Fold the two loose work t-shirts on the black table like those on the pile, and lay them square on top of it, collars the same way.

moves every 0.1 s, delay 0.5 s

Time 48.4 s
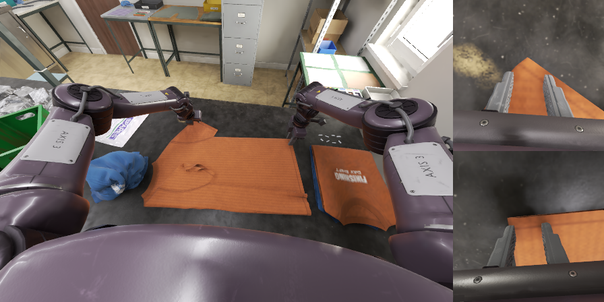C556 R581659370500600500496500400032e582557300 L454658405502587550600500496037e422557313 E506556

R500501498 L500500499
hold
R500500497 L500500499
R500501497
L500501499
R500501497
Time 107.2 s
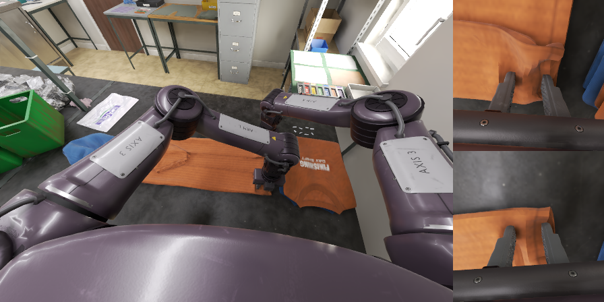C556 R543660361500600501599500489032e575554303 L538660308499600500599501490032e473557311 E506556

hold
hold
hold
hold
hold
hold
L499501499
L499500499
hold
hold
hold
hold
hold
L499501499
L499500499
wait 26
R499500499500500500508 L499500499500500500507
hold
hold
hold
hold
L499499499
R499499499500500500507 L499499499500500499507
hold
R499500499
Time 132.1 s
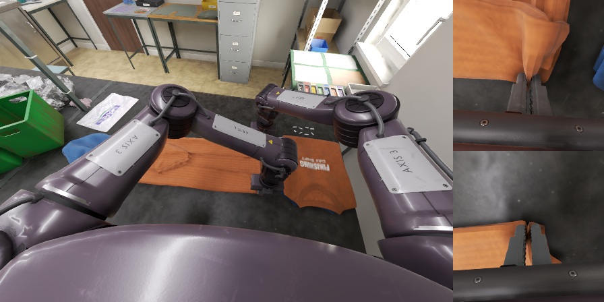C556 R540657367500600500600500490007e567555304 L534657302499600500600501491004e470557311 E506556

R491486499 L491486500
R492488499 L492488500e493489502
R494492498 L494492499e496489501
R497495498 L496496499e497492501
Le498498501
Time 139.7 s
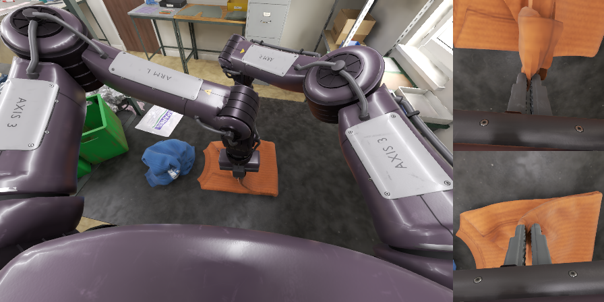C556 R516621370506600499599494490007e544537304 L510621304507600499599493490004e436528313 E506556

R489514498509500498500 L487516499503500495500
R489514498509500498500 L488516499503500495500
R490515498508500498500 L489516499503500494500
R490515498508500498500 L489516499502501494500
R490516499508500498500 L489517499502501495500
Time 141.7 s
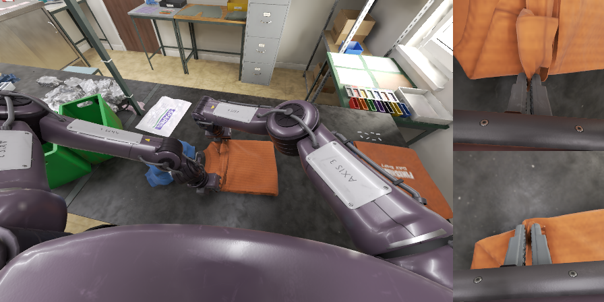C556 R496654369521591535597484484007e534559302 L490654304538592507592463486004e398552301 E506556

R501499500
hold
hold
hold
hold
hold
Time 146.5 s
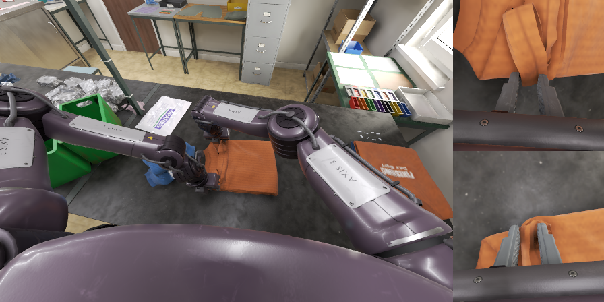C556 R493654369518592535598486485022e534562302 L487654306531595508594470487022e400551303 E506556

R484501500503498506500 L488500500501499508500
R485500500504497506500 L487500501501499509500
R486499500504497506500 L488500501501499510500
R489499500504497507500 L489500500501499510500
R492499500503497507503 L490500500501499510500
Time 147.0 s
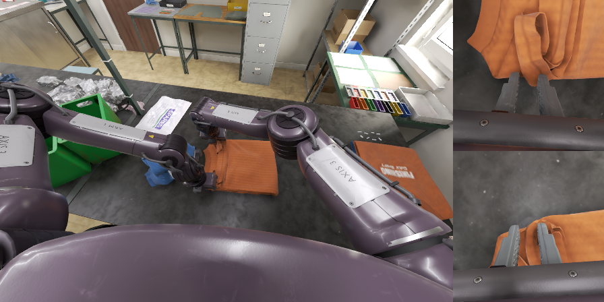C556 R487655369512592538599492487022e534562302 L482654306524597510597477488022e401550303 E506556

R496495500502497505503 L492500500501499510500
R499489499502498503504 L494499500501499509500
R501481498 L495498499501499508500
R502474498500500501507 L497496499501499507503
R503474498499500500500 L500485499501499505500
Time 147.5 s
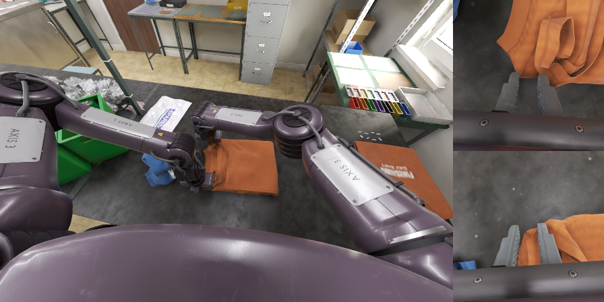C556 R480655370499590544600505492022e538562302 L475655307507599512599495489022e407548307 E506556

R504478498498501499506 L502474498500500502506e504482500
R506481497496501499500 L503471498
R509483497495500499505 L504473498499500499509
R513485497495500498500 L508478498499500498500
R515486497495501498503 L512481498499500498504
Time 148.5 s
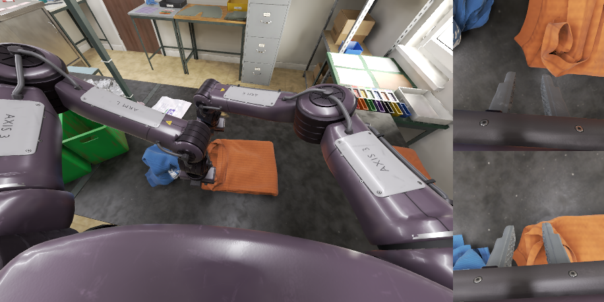C556 R484637369498592538600506493036e547551305 L475639307493599512599508491035e417537310 E506556

R526492496495500499500 L529491496499500497504e519498504
R524494497496500499500 L528493496499500498500e520499504
R520496497497501499500 L525495496499500498500
R517498497497501499500 L520497497
R514498497498500499503 L516498497499500499500
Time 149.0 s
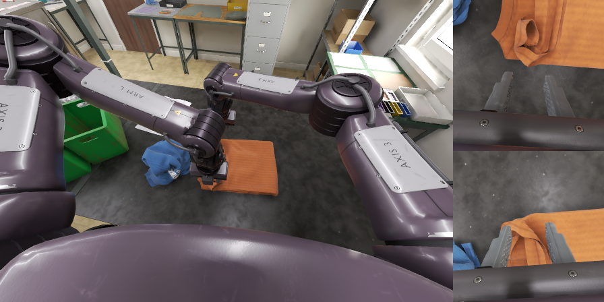C556 R495631368500595530600503491041e552548306 L487631306497599510599504490038e424531311 E506556

R508498498 L509499498
hold
hold
L499499499
hold
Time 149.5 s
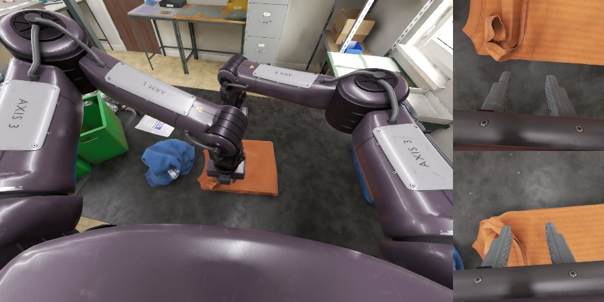C556 R506629367502597523599500490041e560545305 L500629304500600508600501490042e434530313 E506556

hold
hold
hold
B500499500
B501492500
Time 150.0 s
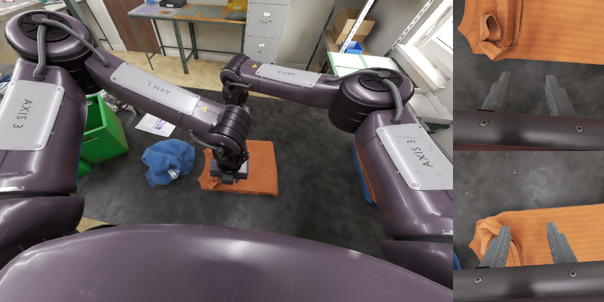C556 R507629367502597523600500490044e561545305 L501629304501600507600500490042e436530313 E506556

B503479500
B504465500
B506455500
B507448500
B507446500
B506450500
R496499498 B505458500
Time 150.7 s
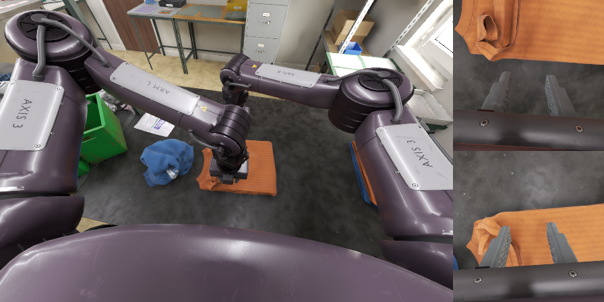C556 R508628367503597523600499490044e564545305 L502629304501600507600499490042e438530314 E506556

B504470500
B502483500
hold
hold
hold
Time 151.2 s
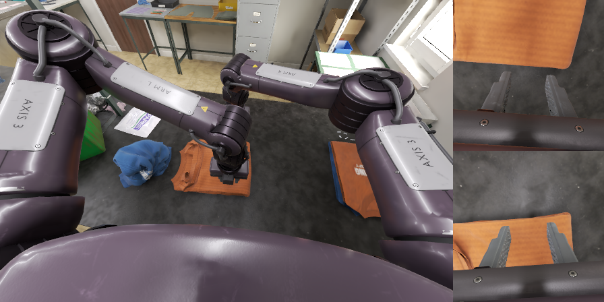C556 R507629367502597523600500490044e560545305 L501629304500600507600501490042e434530313 E506556

hold
hold
hold
hold
hold
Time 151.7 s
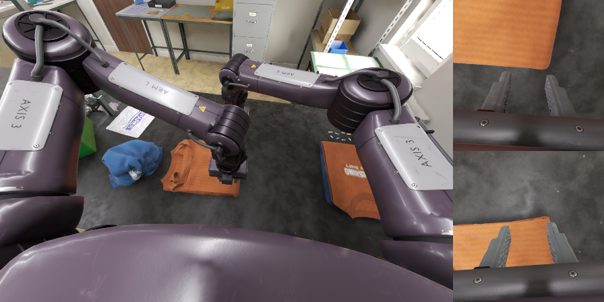C556 R507629367502597523600500490044e560545305 L500629304500600507600500490042e435530313 E506556

hold
hold
R502503497499500501500 L502503498500500501500
R505507495497500502500 L505507498499500502503
R508511494496500504500 L507511498499500503500
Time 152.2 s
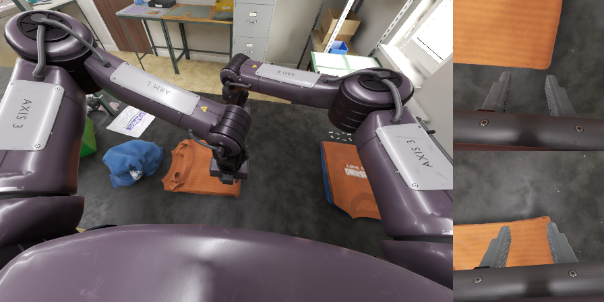C556 R507629367502597523600500490044e561545305 L501629304500600507600500490042e435530313 E506556

R509514493495500505500 L508514497499500504500
R509515492495499505500 L509515497499500504500
R508514492495499504500 L509515497499500504500
R507514492494500504500 L508515497499500504500e525503499
R507514492494500505500 L507515497499500504500e526497497
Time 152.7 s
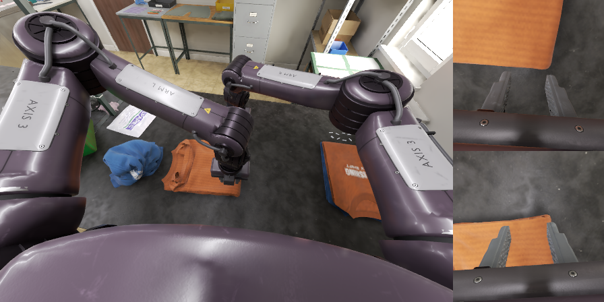C556 R508630366501598521600501490044e563546305 L502630304499600506600501490042e438531314 E506556

R508515492495500505500 L508514497499500504500e525502497
R509514493495499504500 L508514497499500504500e521508498
R507511494496499504500 L507512497499500503500
R504508495497500503500 L505508498499500502500
R501504496 L501504499
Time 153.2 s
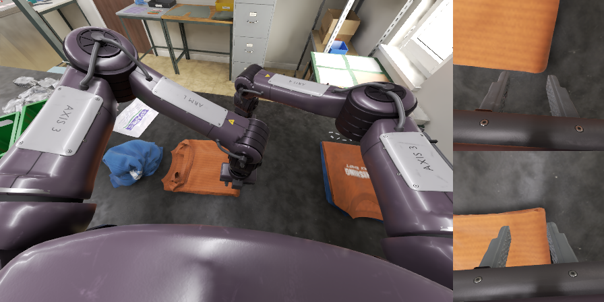C556 R512638363493599511599508490044e568551305 L506639303491600504599509490045e450535315 E506556

L499501499
hold
hold
hold
hold
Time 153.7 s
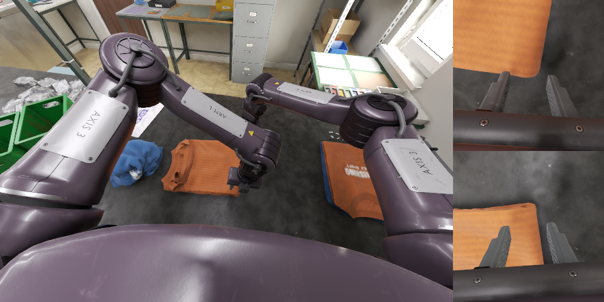C556 R516645360485599502598516490044e572556303 L510646302485599502598515490045e460537314 E506556

hold
R499499499
hold
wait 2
R499503499 L499503499
R498506499 L498507499
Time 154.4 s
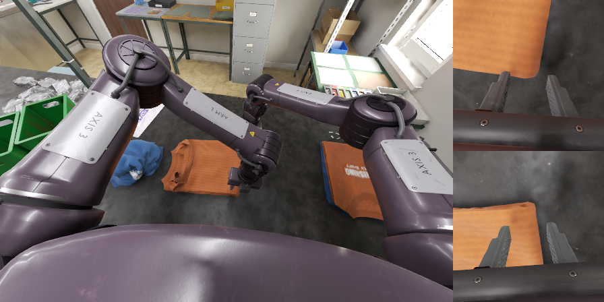C556 R516646360485599502598516490044e572556304 L510646302485599502598515490045e461537314 E506556

R497510499499500500500 L497510499
R496511499 L497511499
R496512499 L496512498
R496512499 L496512498
R497512499 L497512498
R497512499 L497512499
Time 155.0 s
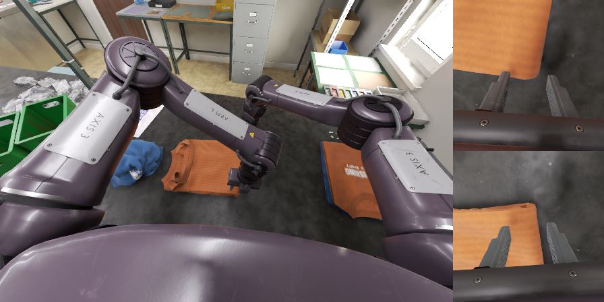C556 R516647360485599502598516490044e572557304 L510648302485599502598516490045e461538314 E506556

R497511499 L497511499
R497508499 L498508499
L499504499
hold
hold
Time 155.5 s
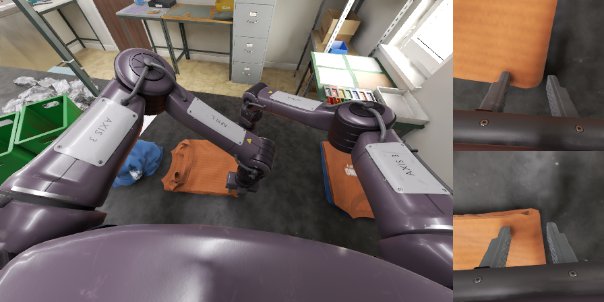C556 R514654360485599501598515490044e568561304 L509654302485599502598516490045e461543314 E506556

hold
hold
R500500499
L499500499
R499501498 L499501499
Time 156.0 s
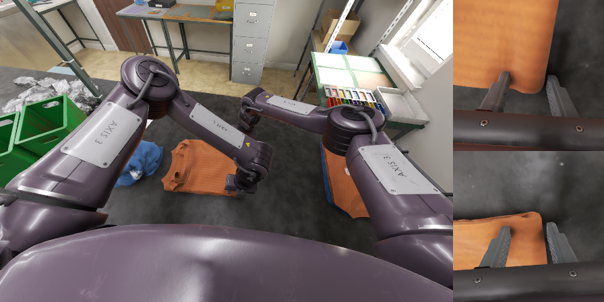C556 R513658360485599501598516490044e566563304 L508658302485599502598516490045e462545314 E506556

R499501498
L499501499
R500500499
R500501499 L500501499
R499501498 L500501499
R499501498 L499501499
hold
R500501499 L499501499
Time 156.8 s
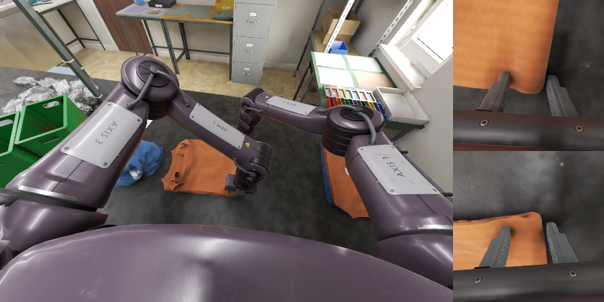C556 R513659360485599501598516490044e566563304 L508659302485599502598516490045e462545314 E506556

hold
R499501498
hold
hold
hold
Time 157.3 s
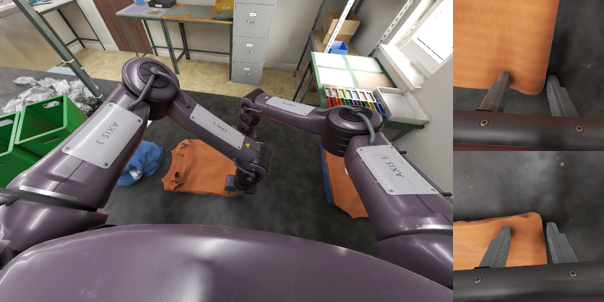C556 R513659360484599501598516490044e565563304 L508659302485599502598516490045e462546314 E506556

hold
L499501500
R500501499
L499501499500499500500
R499501498
R499501499500500500500 L500501499500500500500
R499502499
hold
L499502499
hold
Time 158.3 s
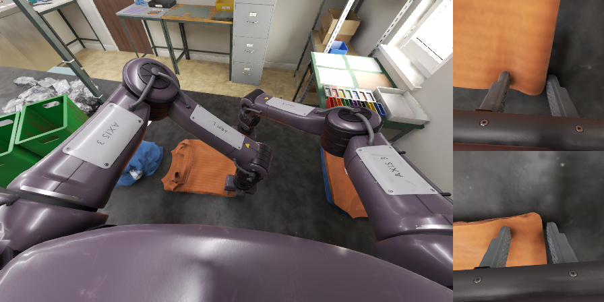C556 R513660361484599501598516490044e565564304 L508660302484599502598516491045e462546315 E506556

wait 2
R499501498500500500497 L499502500500500500496
L499501500
R498501499500500500492 L498501500500500500491
R497501499 L497501500
R498501499500500500493 L496501500500500500490
R498501499 L498500499500500500494
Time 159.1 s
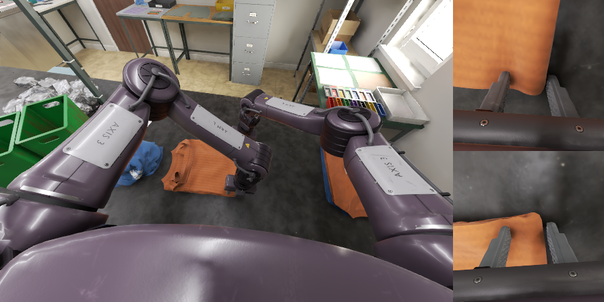C556 R513660361484599501598516490044e565564304 L508660302484599502598516490045e462546315 E506556

R499501498500500499495 L498501499500500500490
R499501498 L498501499
R499502499499500499494 L498501499500500499496
R498502499 L498501499
R499501498500500500493 L497502500500500500493
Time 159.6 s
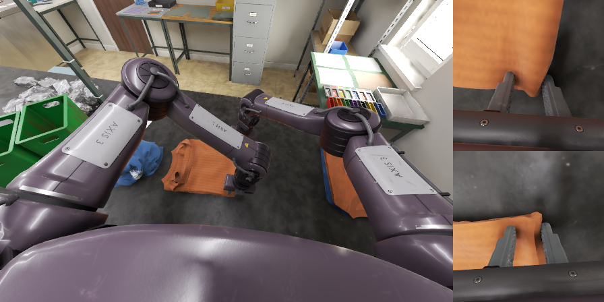C556 R512659361483599502598517490031e565564304 L507660302484599502598516490031e461546315 E506556

R498501498 L497502500
R498502499500500499493 L498501499500500500494
R498501499 L497501499
R498501498500501500493 L497502500500500499494
R498502498500501500493 L497502500500500499494
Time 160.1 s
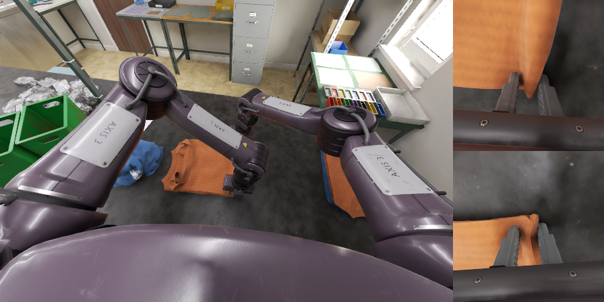C556 R511659361484599501598516490018e563564305 L506659302484599502598516490017e460546315 E506556

R499503498499500500495
R499502498499500500495 L498501499
R499502498500500499500
hold
hold
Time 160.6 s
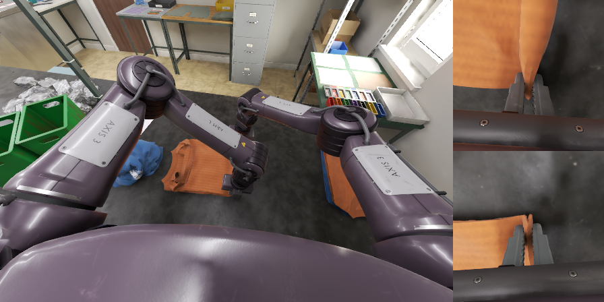C556 R510659361484599502598516490009e563564305 L505659302484599502598516490008e459545315 E506556

hold
hold
hold
hold
hold
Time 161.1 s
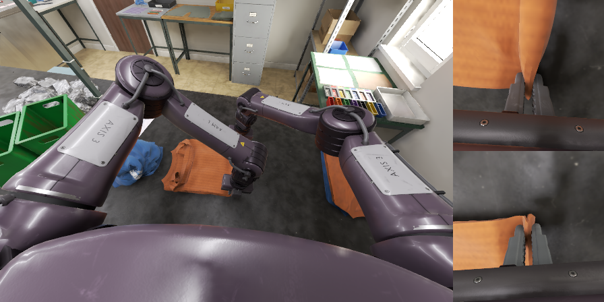C556 R510659361484599501598516490007e562564305 L505659302485599502598515490008e459545315 E506556

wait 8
R499497499500499499500 L497496499499499500500
R497492500500498499500 L496490500499498500500
R496487500500499498500 L495486500499499499500
R495483500500500498500 L494483500500500498500
R494480500500500498500 L494480500500500498500
R494478499500500498500 L494478500500500498500
R494475500500500498500 L493476500500500498500
R493473500499500497500 L493474501500500497500
R493471500499500497500e482480500 L493472500499500497500
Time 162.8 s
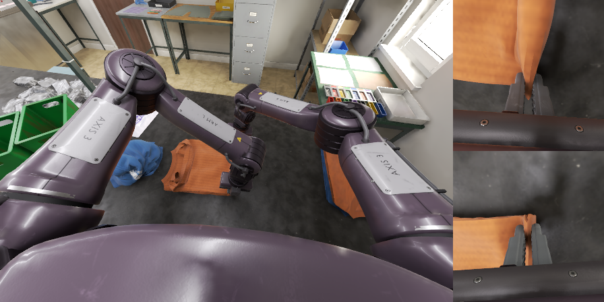C556 R508654362487599501599514491007e560560305 L503653302486599501599514491008e454542315 E506556

R493470498500500497500e485474500 L493470499499500498500e479480496
R494468497500500497500e487472499 L494469498500499498500e483479495
R495467497500500498500e487472498 L496468498500500498500e482481494
R497469495500500498500e489473496 L496469496499501498500e482484493
R499468495500501498500e492472495 L496469495
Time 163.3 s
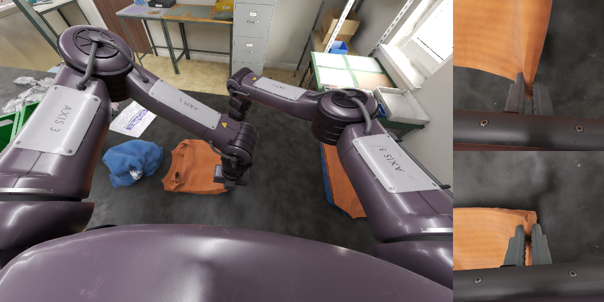C556 R505642362491600500599509491007e556555306 L500641303491600501599509491008e446535315 E506556

R500468492500503498500e495475495 L495469493500502499500
R501468490500504499500e498474494 L493468492500504498500
R503468489499505499500e499475493 L491468491500505498500e480475484
R503469488499506498500e499477492 L489469490500506499500e481473480
R504470487500508498500e500475490 L488470490499508499500e479480482
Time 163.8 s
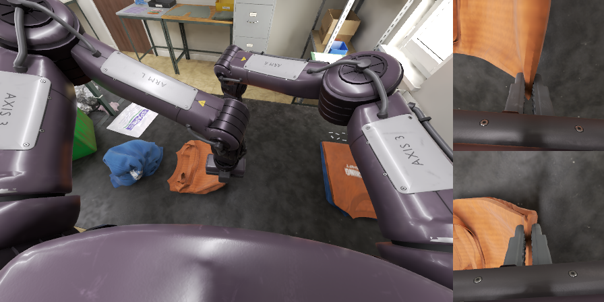C556 R502625361495600500599505491007e552539305 L497625302495600500599505491008e435525312 E506556

R505471487500509499500e501474489 L488471491499509499500
R505473488499509499500e502480490 L488473492500509499500
R506476488499509499500e502484492 L488476494500509500500
R507479490500509499500e504486492 L489479496499509500500
R509481491500509500500e504487492 L490482498499509500500
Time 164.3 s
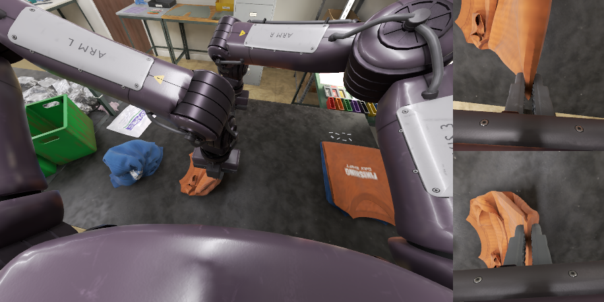C556 R503608357498600500598502482007e552524301 L492607298498600500598502482008e425512304 E506556

R509484492500509500500e504489492 L492484500500509500500e489492486
R510486494500509500500e504489493 L494486501500509500500e493487484
R512488494500509500500e506491494 L495487502500509500500e494490487
R513488493500509500500 L496488502500509500500
R515488491499510500500e510493494 L498489502500509500500
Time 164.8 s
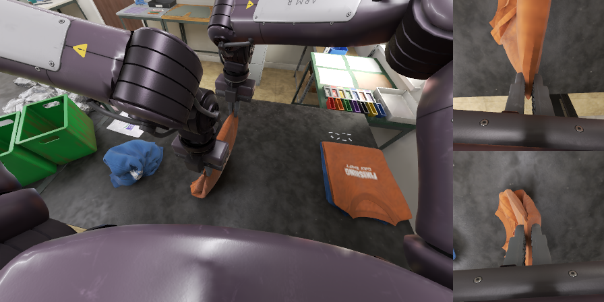C556 R506594351500600500594500465007e556512295 L485594296500600499594500465008e414507295 E506556

R516488490499510500500e511490491 L499489502500510500500
R518489490500510500500e513491491 L500488502500510501500
R519489489500511500500 L501489502500510501500
R520489488500511500500 L503490502500511500500
R521490488500511500500e517493489 L504490502500511500500
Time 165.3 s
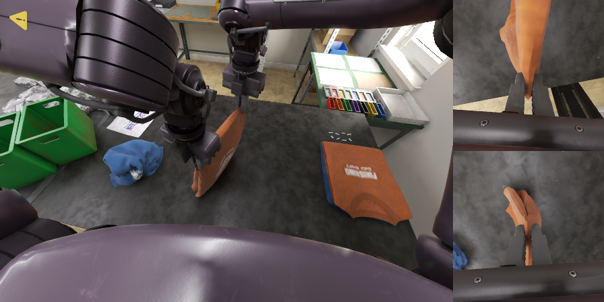C556 R511587348500600500586500449007e561506291 L481587297500600499586500449008e408502288 E506556

R522491487500512500500e516490486 L505490503500512500500e506490493
R523491485500512500500e518493486 L506491504500512500500e508486490
R525491484500512500500 L508492504500512500500e510489493
R526491484500512500500e518495486 L510492504500512500500e511493498
R526492485500513499500e516492483 L511492505500513500500
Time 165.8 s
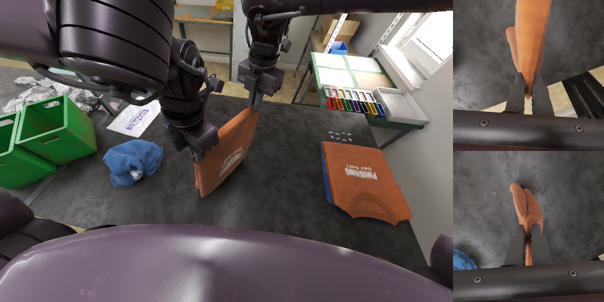C556 R521581343500600500574500433007e570501286 L481581299499600499574500433008e408500285 E506556

R526493484499513499500e517494483 L512493507500513500500
R526494483499513500500e520499484 L513494508500513500500
R527495483500514500500 L514494507500514499500
R527495483500514500500 L515495507501513499500
R525495483500513500500 L515496508501513500500
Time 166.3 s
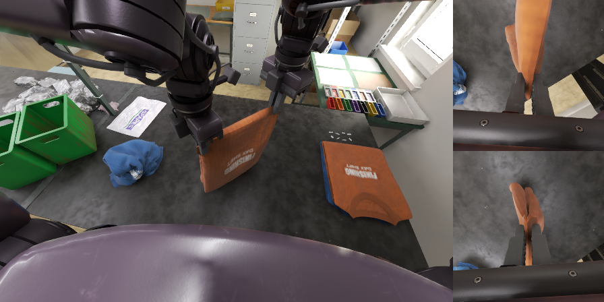C556 R534577336500600500557500418007e581497277 L485577302499600499557500418008e412495282 E506556

R523496484500512499500 L515497508500512500500
R521497486500511499500e511498484 L515497508500511500500
R518498488500510500500e507495483 L514498508500510500500e517500508
R516498488500510500500e507498485 L513499507500509500500
R515498489499509500500 L511499507500508499500
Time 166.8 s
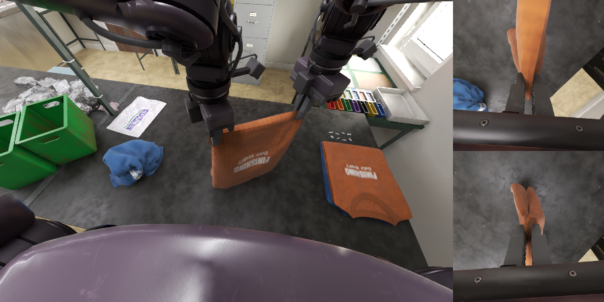C556 R549574327499600500534500406007e593496267 L493574307500600500534500406007e420492282 E506556

R513498490499507500500 L510499506500508499500
R510499492500506499500 L509499505501507500500
R508499494500505499500 L507499504501505500500
R504499496500503500500 L503499502
L500500499500501500500
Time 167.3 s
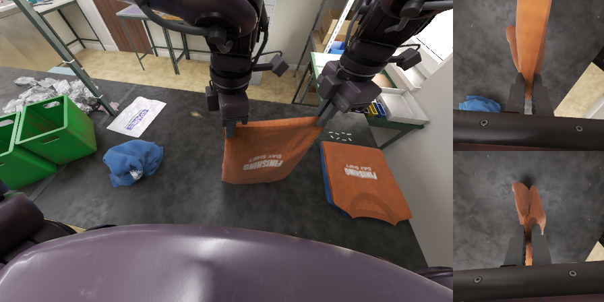C556 R560573320500600500515500401007e601496257 L501573312499600499515499401007e429490285 E506556

L498499499
hold
hold
hold
R499499498
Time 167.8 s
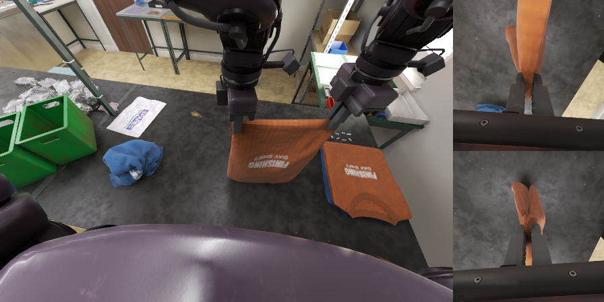C556 R565573318499600500506500400007e604498254 L505573315499600500506500400007e434490286 E506556

hold
hold
hold
hold
hold
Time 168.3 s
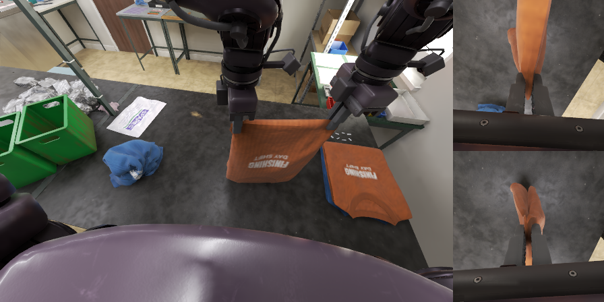C556 R565573318500600499506499400007e604498254 L505573315499600500506500400007e435490286 E506556

hold
hold
hold
L499500498
R499498495500502499500 L499500495500501499500
R499498491 L499499491
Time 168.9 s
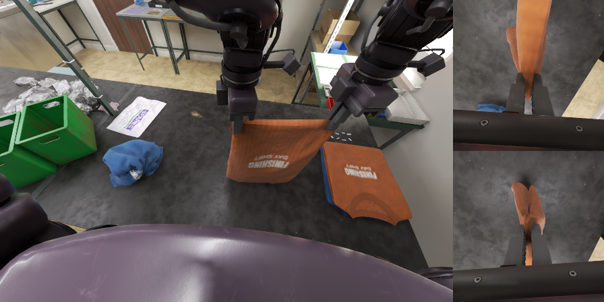C556 R565573318500600499506500400007e604498254 L505573315499600500506500400007e435490286 E506556

R499499486499501500500 L499499486499501499500
R499499483 L500499482498500499500
R500499482498500500500 L500499481498500500500
R500499481 L500499481498500500500
R500499481498500500500 L500500481498500500500
R500500481497500500500e502499493 L500500480497500500500
